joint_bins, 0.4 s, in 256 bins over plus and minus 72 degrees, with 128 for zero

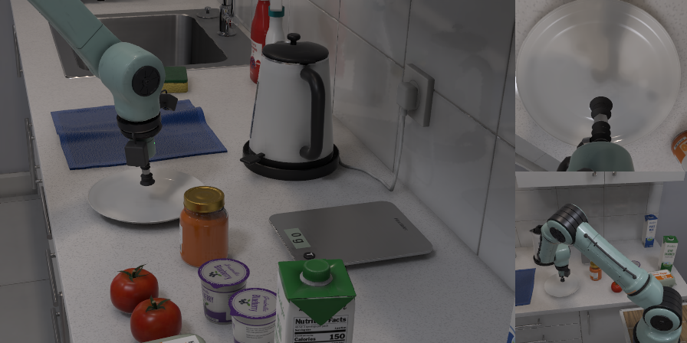R joints 25 47 -25 100 32 32 139, 628 -489 43, 8 -10 -99, -46 -88 5, 40. Camera -643 -276 677, 86 -27 -43, -29 -96 3

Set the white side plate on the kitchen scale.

131 137 129 119 126 138 131 0
